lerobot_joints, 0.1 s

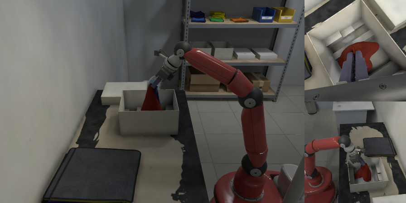R joints 13 8 -8 59 2 78 -1, 554 -168 968, 54 -18 -82, -32 -95 0, 4. Torso joints 177. Camera 541 810 1453, 2 -86 -51, -100 -2 -1
{"j1.pos": 12.5, "j2.pos": 8.2, "j3.pos": -8.0, "j4.pos": 58.8, "j5.pos": 1.9, "j6.pos": 78.2, "j7.pos": -1.1, "grip.pos": 3, "t1.pos": 176.7}

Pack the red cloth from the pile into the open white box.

{"j1.pos": 12.9, "j2.pos": 11.2, "j3.pos": -8.0, "j4.pos": 60.5, "j5.pos": 2.4, "j6.pos": 82.4, "j7.pos": -1.4, "grip.pos": 5, "t1.pos": 176.7}
